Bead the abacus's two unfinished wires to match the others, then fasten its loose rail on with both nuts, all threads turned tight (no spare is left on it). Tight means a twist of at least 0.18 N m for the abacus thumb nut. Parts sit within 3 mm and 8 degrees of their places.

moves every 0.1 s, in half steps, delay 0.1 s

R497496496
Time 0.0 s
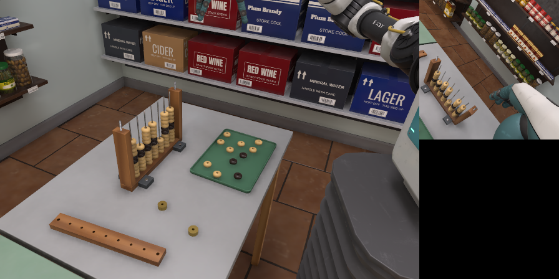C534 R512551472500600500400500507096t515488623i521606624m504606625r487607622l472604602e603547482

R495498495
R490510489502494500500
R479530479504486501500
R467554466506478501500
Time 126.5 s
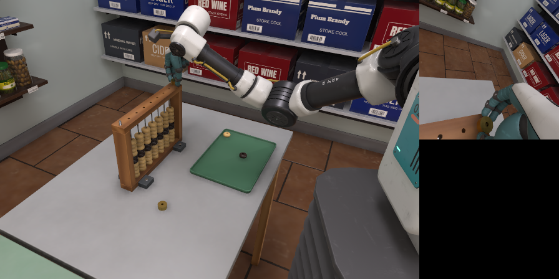C534 R479603485501600500439500579023t516528624i524566625m507567625r490543556l478542551e563593445

R501494496498384502500
R501494496498390502500
R502494498498398502500
R500494500498402502500
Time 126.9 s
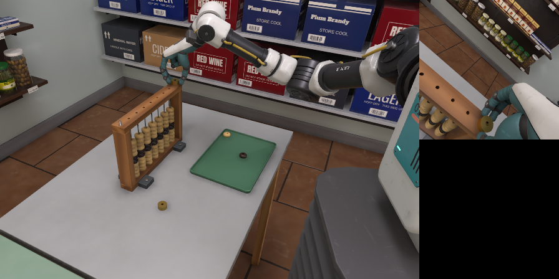C534 R479603485501600501403501523023t516528624i524566625m507567625r490543556l478542551e573584455

R500494502498404500500
R500496498498412500500t499503501i499502501m500501501r500497510l501497508
R501496496500430502500
R501498496500460502500t500504500m500501500
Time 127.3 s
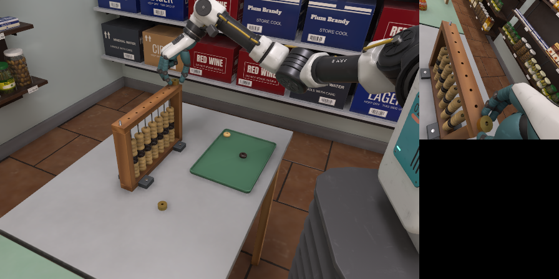C534 R479602485501600500410500456023t515529624i524568625m507567625r490541561l479539556e559577454

R504498497502498500500t500502499i500498499m500498499
R504498497502538500500t500507498i500496499m500496499r500500499l500501499
R504496499502570500500t501512496i500494498m499494498r500500497l501500497
R503496495500588500500t501514496i499494499m499494498l501500497
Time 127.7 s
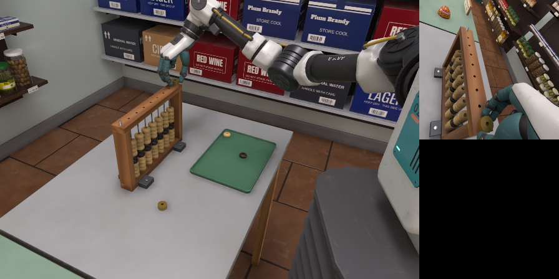C534 R479603485500600501408501460020t515531624i524566625m507566625r490540565l479539559e565579455

R501496496500596500500i499493498r500500497l501501497
R499496494500598502500m500494498r500500497l501500497
R499496496500602502500l500500498
R499496496500610502500i499494499r500500497l500500498
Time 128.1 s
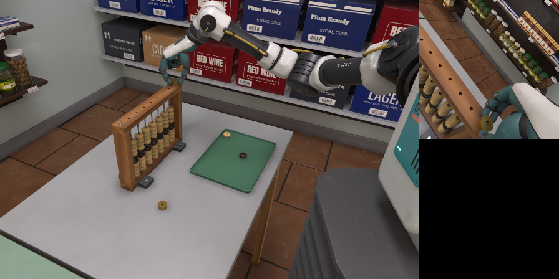C534 R479603485500600500402500521018t514532624i524565625m506565624r490540561l479539555e573585455

R499496496500618500500
R497496496500620500500
R497496496500620498500t503513496r500501498l500501498
R497496496500622498500
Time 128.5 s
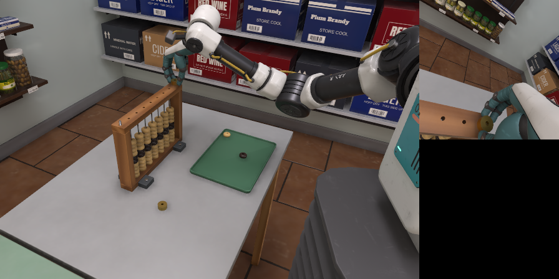C534 R479603484499600500445500583018t514531624i524565625m506564624r490540559l479539553e556596439

R499496496500618498500
R499494496502592498500m500496499r500501499l500501499
R499494496502562498500
R502494498500530498500
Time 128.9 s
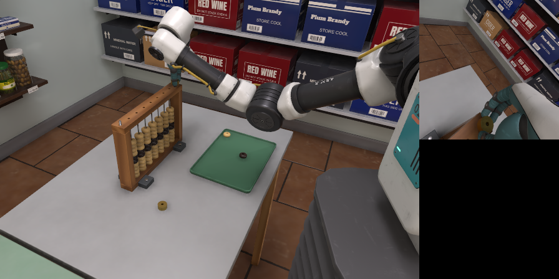C534 R479603484499600500511500599018t514531624i524564625m506564625r490541557l478541551e539592427

Rr499501499l500501500
R502496498
hold
Rt504513496r500501500
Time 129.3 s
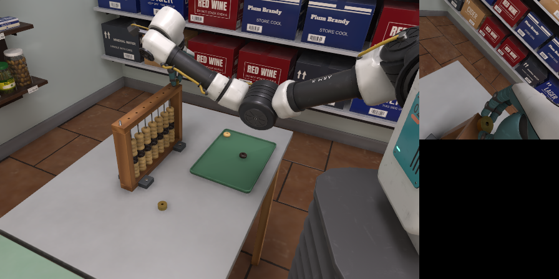C534 R479603484500600501519499598018t514531624i524565625m506564625r490542556l478542551e538591426

Rt502506498i499498499m500498499
R500494498498500498500t500499500i500501500m500501500r500499500
R500494498498490498500t500498500i500502500m500502500r500499500
R502494498500474500500t500498500i500503500m500503500
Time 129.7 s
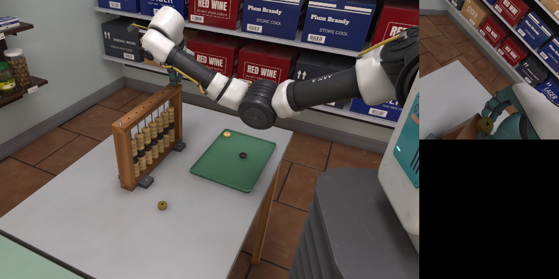C534 R478602484500600500518500598021t514529624i524566625m506566625r490542556l478542551e538590426

R504496497500444500500i500502500
R504496499500410500500t500499500i501500500
R506496499498386500500t500498500i500499500r500500501l500499501
R506496499498378502500
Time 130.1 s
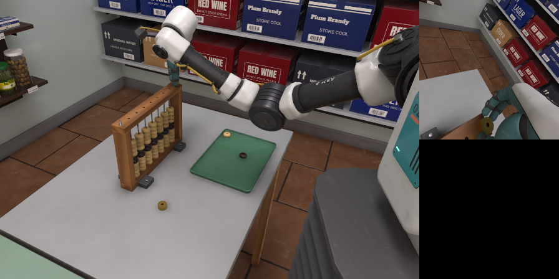C534 R479603485501600500467500594025t514527624i524567625m506568625r490542556l478542551e551595435

R504496497498378502500m500499500
R502496498498380502500r500500503l500500502
R502496498498384502500t501500500i500501500m500500501r500499504l500500503
R502494498498392502500m500501500r500499503l501500504
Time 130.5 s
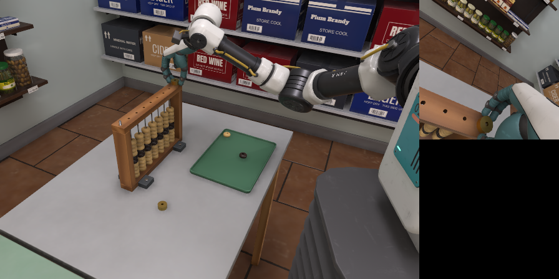C534 R479603485501600500409501542025t514526624i524567625m506567625r490541560l477541554e570587453

R502494498498396502500t501499500r500498504l501498505
R500494500498400502500l501498503
R500496500498404502500r500499503l501499503
R500496498498410502500t500504500i500496500m500496500r500501503
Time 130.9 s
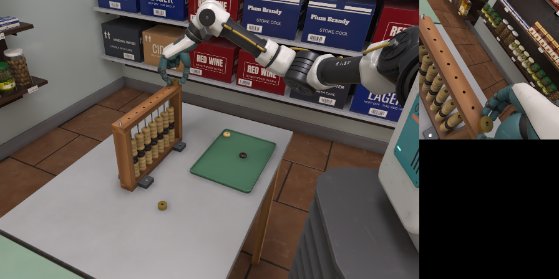C534 R479602485501600500401501484027t515526624i524568625m506568625r490539563l478539558e570581456

R499498496498426500500
R501498496500456500500i500496500m500496500
R503498495500496500500t500499500i500501500m500496500
R506498499502534500500i500501500m500498500
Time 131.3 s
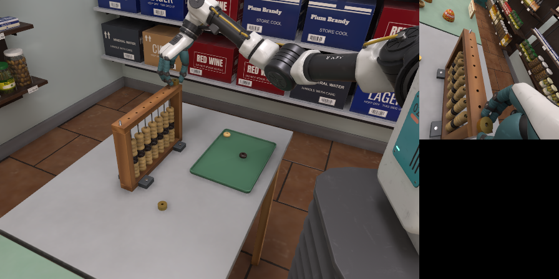C534 R479603485500600499415500447022t515527624i524565625m506564625r490540566l479539559e557576453

R506498499502568500500t500505499i499498500
R506496497502588500500t501511498i499494499m500496498r500500497l500500498
R503496495500598500500t501514496i499492498m500494497
R501496496500598500500m500493497r500500497l501500497
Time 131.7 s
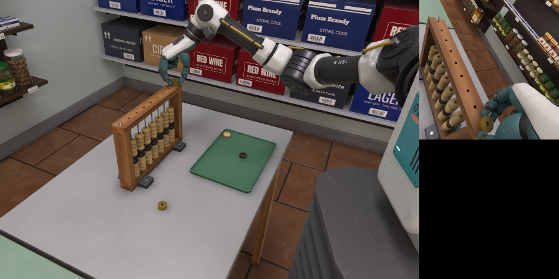C534 R479603485501600500401501487019t515531624i524565626m506564626r490540564l479539558e568580456

R501496496500602500500t502512497i499491498m500492497r500500497
R499496496502608500500l501501498
R499496496502616500500r500500497l500500498
R499496496502620500500i498493498l500500498
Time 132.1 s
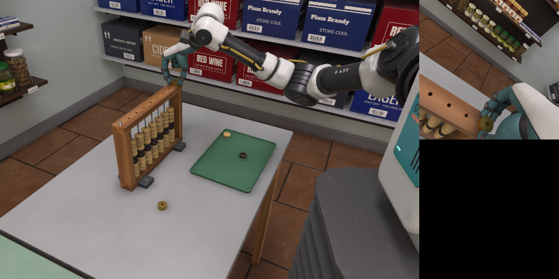C534 R479603485500600499415501553018t515530624i524564626m507564625r490540561l479540555e571588452

R499496496502622498500t502513496r500501497l500500498
R499496496502622498500
R499496494502618498500t502510497i499495498m499495498r500500498l500500499
R499494494502594498500t501504499i500498499m500499499r500499501
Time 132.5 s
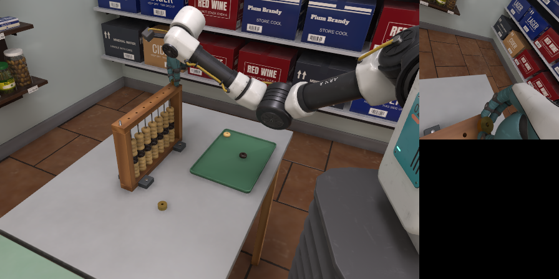C534 R479603485500600499481501598018t514530624i524563625m507563625r490541558l479540553e550595434

R501492496502560498500t500499500i500501500m500501500l500500501
R502492498500518498500t500496500i500503500m501503500
R502494498500478500500i500503500
R504496497500432500500
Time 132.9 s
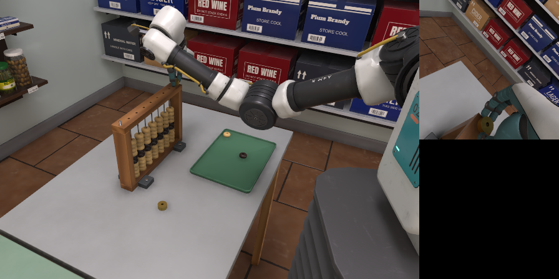C534 R478603484500600500513500599023t514528624i524566625m507566625r490540559l478540554e539591427

R506498499500398500500
R504496499500380500500
R504494499498378502500i500501500r500500501
R502494498498380502500m499501500r500500502l500500502
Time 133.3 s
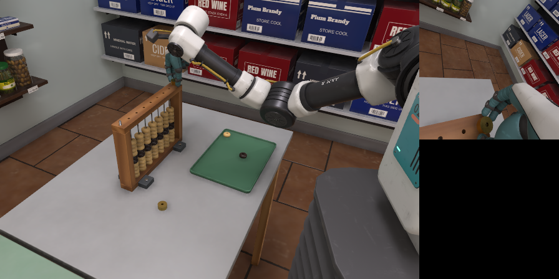C534 R479603485501600500441500581026t514526624i524568625m507567625r490540560l478540554e559595442

R502494498498382502500r500499503l500500503
R502496498498386502500r500500502l500500503
R502494498498392502500t501500501r500500502
R502494500498398502500r500500502l500500502
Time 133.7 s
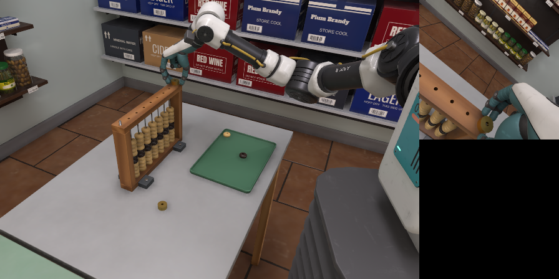C534 R479603485501600500404501527027t514526624i524568625m506568625r490539562l478540557e571586454

R500494500498402502500r500500502
R500496502498404500500t500503500i500497500m500498500r500501503l501499502
R498496498498418500500t500506500i500495500m500495500
R499498494498436502500t500506500i500499500
